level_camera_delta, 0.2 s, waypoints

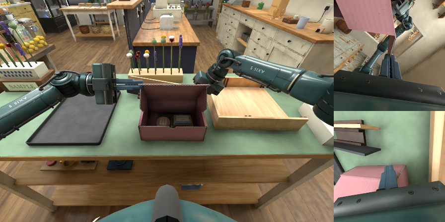R 121 384 498, -42 90 11, 90 43 0, 0. L -79 220 354, 100 0 -1, 0 -86 51, 2. Base. Head 0 42. Camera 455, 0 67 74, 100 0 0

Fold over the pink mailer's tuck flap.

R500500500500500500501 L500525490552499500498 B500499500 E501500
